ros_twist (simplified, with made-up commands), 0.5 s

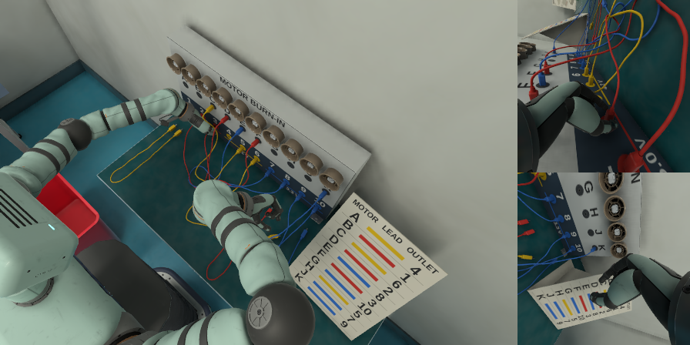R 464 -217 302, -2 -57 -82, 100 -3 0, 12, tips 13 22 104, 13 57 105, 6 36 62. L 660 213 66, 55 0 -84, 1 100 1, 13, tips 13 -21 105, 12 -58 105, 6 -37 61. Base. Camera 228 -337 1075, 37 27 -89, 65 -76 4

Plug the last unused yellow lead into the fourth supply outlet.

right_twist: {linear: {x: 0.000, y: 0.000, z: 0.000}, angular: {x: 0.00, y: 0.00, z: 0.00}}
right_gripper: {position: 0.012}
right_thumb: {thumb_x: 0.000, thumb_y: 0.000, thumb_z: 0.000}
right_index: {index_x: 0.000, index_y: 0.000, index_z: 0.000}
right_middle: {middle_x: 0.000, middle_y: 0.000, middle_z: 0.000}
left_twist: {linear: {x: -0.068, y: 0.065, z: 0.045}, angular: {x: 0.00, y: -0.01, z: -0.01}}
left_gripper: {position: 0.012}
left_thumb: {thumb_x: 0.000, thumb_y: 0.000, thumb_z: 0.000}
left_index: {index_x: 0.000, index_y: 0.000, index_z: 0.000}
left_middle: {middle_x: 0.000, middle_y: 0.000, middle_z: 0.003}
cmd_vel: {linear: {x: 0.000, y: 0.000}, angular: {z: 0.000}}
